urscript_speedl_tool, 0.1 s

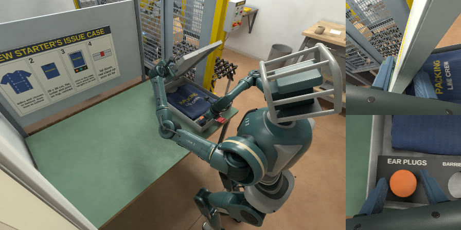R 214 845 825, -40 88 25, 53 -1 85, 55. L 16 559 968, 44 33 84, 57 62 -54, 33. Base. Camera 907, 1 70 71, 100 -2 0

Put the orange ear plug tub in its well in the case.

speedl(in_tool([0.054, 0.004, -0.097, 0.00, 0.00, 0.00]), a=5) # right
rq_move(126) # right
speedl(in_tool([0.000, 0.000, 0.000, 0.00, 0.00, 0.00]), a=5) # left
rq_move(179) # left
set_base([0.000, 0.000, 0.00])
